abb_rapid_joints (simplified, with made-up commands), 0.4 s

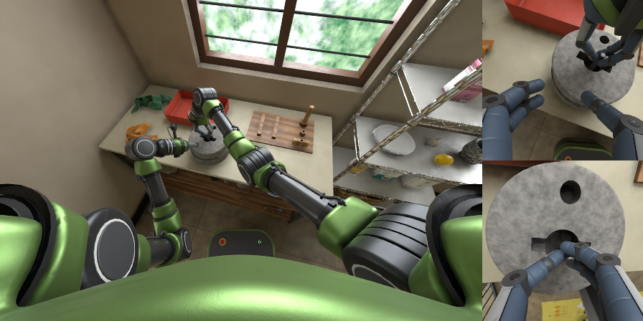R joints -34 49 54 25 -81 133, 623 182 134, -4 -13 -99, -13 -98 13, 0, tips 0 -7 145, 12 6 146, -12 11 148. L joints 18 -1 132 50 -101 83, 519 251 191, 61 2 -79, 3 -100 0, 47, tips 0 33 145, 12 -32 146, -12 -32 147. Torso joints 567. Base. Camera 100 2 795, 49 0 -87, 0 -100 0
T_ROB_R: MoveAbsJ [-33.8,48.6,53.8,24.6,-81.1,132.7], v10, fine, tool0;
T_ROB_R: g_MoveTo 0.0;
T_ROB_R: Set_thumb [0.0,-6.5,145.2];
T_ROB_R: Set_index [11.5,5.6,146.4];
T_ROB_R: Set_middle [-11.5,11.4,147.5];
T_ROB_L: MoveAbsJ [17.9,-1.3,132.3,49.7,-101.0,83.0], v10, fine, tool0;
T_ROB_L: g_MoveTo 47.1;
T_ROB_L: Set_thumb [0.0,32.6,145.2];
T_ROB_L: Set_index [11.5,-31.6,146.5];
T_ROB_L: Set_middle [-11.5,-31.5,146.5];
Set_torso [567.1];
Set_base [0.0,0.0,0.0];

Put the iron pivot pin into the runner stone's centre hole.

T_ROB_R: MoveAbsJ [-33.9,48.2,52.4,24.7,-79.4,132.0], v30, fine, tool0;
T_ROB_R: Set_thumb [0.0,-4.2,143.6];
T_ROB_R: Set_index [11.5,4.8,146.2];
T_ROB_R: Set_middle [-11.5,7.2,146.2];
T_ROB_L: g_MoveTo 47.3;
T_ROB_L: Set_thumb [0.0,32.9,145.2];
T_ROB_L: Set_index [11.5,-31.0,146.4];
T_ROB_L: Set_middle [-11.5,-30.9,146.4];
